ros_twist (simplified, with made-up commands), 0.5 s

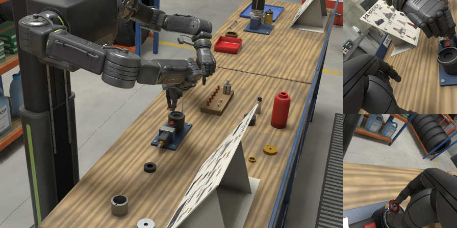R 370 104 111, -1 0 -100, -77 64 1, 8, tips 13 25 104, 13 54 105, 5 37 54, -8 36 48, -18 35 44. L 400 277 154, 7 -16 -99, -67 73 -16, 36, tips 13 -6 105, 13 -73 106, 5 -36 62, -8 -34 56, -18 -33 50. Base. Camera 1070 -1224 920, -41 77 -49, 87 48 4

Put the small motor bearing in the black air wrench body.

right_twist: {linear: {x: 0.007, y: 0.023, z: -0.060}, angular: {x: 0.00, y: 0.00, z: 0.00}}
right_gripper: {position: 0.000}
right_thumb: {thumb_x: 0.000, thumb_y: 0.000, thumb_z: 0.000}
right_index: {index_x: 0.000, index_y: 0.000, index_z: 0.000}
right_middle: {middle_x: 0.000, middle_y: 0.000, middle_z: 0.000}
right_ring: {ring_x: 0.000, ring_y: 0.000, ring_z: 0.000}
right_little: {little_x: 0.000, little_y: 0.000, little_z: 0.000}
left_twist: {linear: {x: 0.000, y: -0.001, z: 0.000}, angular: {x: 0.00, y: 0.00, z: 0.00}}
left_gripper: {position: 0.036}
left_thumb: {thumb_x: 0.000, thumb_y: 0.000, thumb_z: 0.000}
left_index: {index_x: 0.000, index_y: 0.000, index_z: 0.000}
left_middle: {middle_x: 0.000, middle_y: 0.000, middle_z: 0.000}
left_ring: {ring_x: 0.000, ring_y: 0.000, ring_z: 0.000}
left_little: {little_x: 0.000, little_y: 0.000, little_z: 0.000}
cmd_vel: {linear: {x: 0.000, y: 0.000}, angular: {z: 0.000}}
